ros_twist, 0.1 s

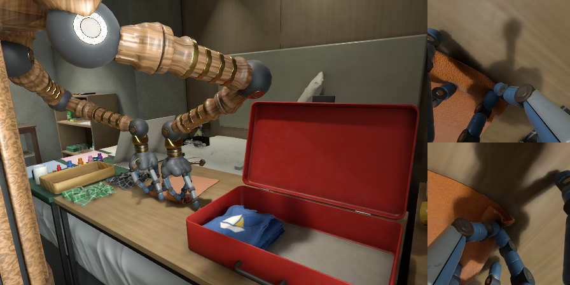R 527 30 28, 3 -1 -100, -99 15 -3, 0, tips 0 -12 177, 116 0 177, 0 1 177, -116 0 176. L 502 212 26, 4 0 -100, -99 15 -4, 0, tips 0 3 178, 116 0 177, -1 -14 177, -124 0 174. Base. Camera -184 -768 502, 75 63 -23, 64 -77 -4

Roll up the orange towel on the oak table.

right_twist: {linear: {x: 0.011, y: 0.001, z: 0.033}, angular: {x: 0.03, y: 0.25, z: 0.00}}
right_gripper: {position: 0.000}
right_thumb: {thumb_x: 0.000, thumb_y: 0.000, thumb_z: 0.000}
right_index: {index_x: 0.000, index_y: 0.000, index_z: 0.000}
right_middle: {middle_x: 0.000, middle_y: 0.000, middle_z: 0.000}
right_ring: {ring_x: 0.000, ring_y: 0.000, ring_z: 0.000}
left_twist: {linear: {x: 0.005, y: 0.003, z: 0.036}, angular: {x: 0.03, y: 0.24, z: 0.00}}
left_gripper: {position: 0.000}
left_thumb: {thumb_x: 0.000, thumb_y: 0.000, thumb_z: 0.000}
left_index: {index_x: 0.000, index_y: 0.000, index_z: 0.000}
left_middle: {middle_x: 0.000, middle_y: 0.000, middle_z: 0.000}
left_ring: {ring_x: 0.000, ring_y: 0.000, ring_z: 0.000}
cmd_vel: {linear: {x: 0.000, y: 0.000}, angular: {z: 0.00}}
